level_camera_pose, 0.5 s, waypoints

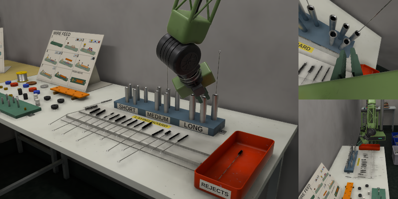R 175 303 852, 42 72 55, 87 -49 -2, 14. Base. Camera 1206, 0 33 94, 100 1 0
R544576463542572555587451498014 B500500500

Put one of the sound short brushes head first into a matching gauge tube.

R534582453543573553540431561014
